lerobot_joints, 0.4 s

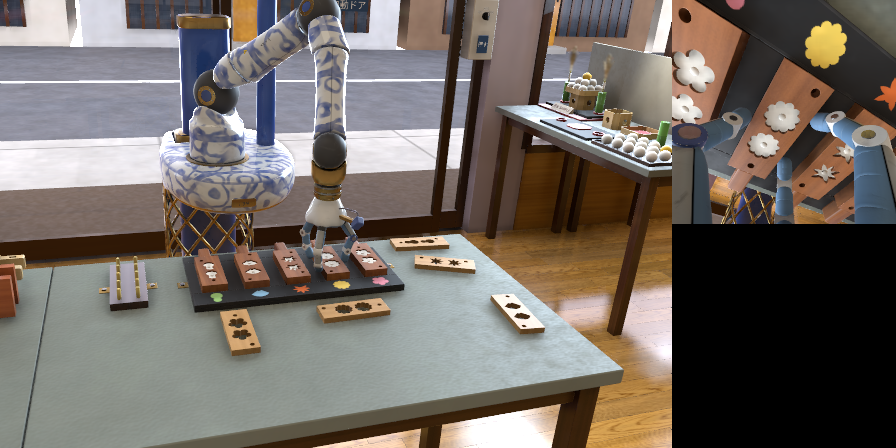R joints -54 48 -35 114 49 36 75, 435 180 37, -2 0 -100, 0 -100 0, 68, tips 0 -47 147, 33 21 146, -34 21 146. Torso joints 577. Base. Camera 1715 -233 664, -88 30 -37, 30 95 5
{"j1.pos": -53.9, "j2.pos": 47.9, "j3.pos": -35.5, "j4.pos": 113.5, "j5.pos": 48.9, "j6.pos": 36.0, "j7.pos": 74.8, "grip.pos": 48, "thumb_x.pos": 0.0, "thumb_y.pos": -46.8, "thumb_z.pos": 147.0, "index_x.pos": 32.9, "index_y.pos": 20.9, "index_z.pos": 146.2, "middle_x.pos": -34.1, "middle_y.pos": 20.6, "middle_z.pos": 146.3, "t1.pos": 576.6, "forward.pos": 0.0, "left.pos": 0.0, "turn_left.pos": 0.0}

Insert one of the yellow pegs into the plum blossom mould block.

{"j1.pos": -55.7, "j2.pos": 45.4, "j3.pos": -37.4, "j4.pos": 114.5, "j5.pos": 47.1, "j6.pos": 36.9, "j7.pos": 76.3, "grip.pos": 60, "thumb_x.pos": 0.0, "thumb_y.pos": -50.5, "thumb_z.pos": 145.9, "index_x.pos": 42.9, "index_y.pos": 25.9, "index_z.pos": 146.2, "middle_x.pos": -43.1, "middle_y.pos": 25.6, "middle_z.pos": 146.3, "t1.pos": 576.6, "forward.pos": 0.0, "left.pos": 0.0, "turn_left.pos": 0.0}
